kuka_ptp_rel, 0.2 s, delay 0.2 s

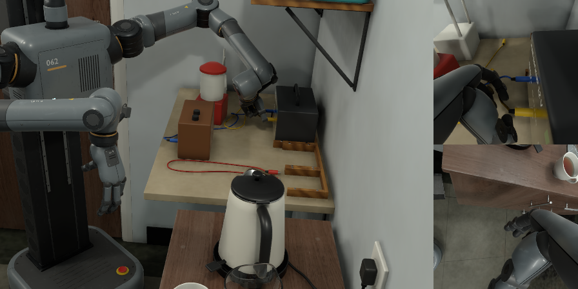R joints 72 63 -61 93 -97 97 -144, 504 -169 105, -55 -18 -82, 83 4 -56, 96, tips 17 -13 122, 29 106 124, 6 107 124, -18 107 121. L joints 73 99 -91 100 -108 97 3, 417 538 47, 28 40 -87, 90 -43 9, 12, tips 17 -26 107, 26 -66 109, 6 -44 75, -13 -40 67. Torso joints 577. Base. Camera 1424 -712 798, -61 63 -48, 70 72 5

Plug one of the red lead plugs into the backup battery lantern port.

L: PTP_REL {A1 0.22, A2 0.35, A3 0.32, A4 0.41, A5 0.14, A6 0.52, A7 -0.11}
L: GRIP(11.9)
